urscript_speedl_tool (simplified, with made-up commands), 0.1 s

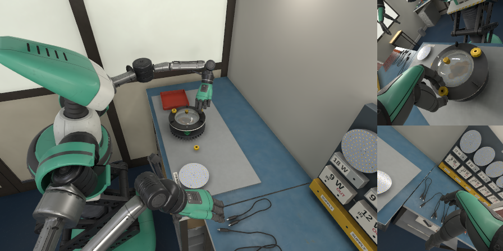R 15 588 286, 0 100 0, 96 0 27, 96, tips 15 -12 123, 21 106 124, 4 106 125, -13 107 122, -28 104 102. L 52 699 910, 0 100 1, 32 -1 95, 21, tips 15 -28 124, 24 -64 126, 6 -64 126, -10 -40 66, -22 -39 59. Base. Camera 1605, -1 67 74, 100 1 0

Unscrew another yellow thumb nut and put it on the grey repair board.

right: speedl(in_tool([0.000, 0.000, 0.000, 0.00, 0.00, 0.00]), a=5)
right: rq_move(0)
right: set_thumb([0.000, 0.000, 0.000])
right: set_index([0.000, 0.000, 0.000])
right: set_middle([0.000, 0.000, 0.000])
right: set_ring([0.000, 0.000, 0.000])
right: set_little([0.000, 0.000, 0.000])
left: speedl(in_tool([0.006, -0.005, 0.005, 0.04, 0.02, -2.21]), a=5)
left: rq_move(247)
left: set_thumb([0.001, -0.046, -0.012])
left: set_index([-0.003, 0.018, -0.004])
left: set_middle([0.000, 0.017, -0.006])
left: set_ring([0.000, 0.000, -0.010])
left: set_little([0.007, 0.000, -0.017])
set_base([0.000, 0.000, 0.00])
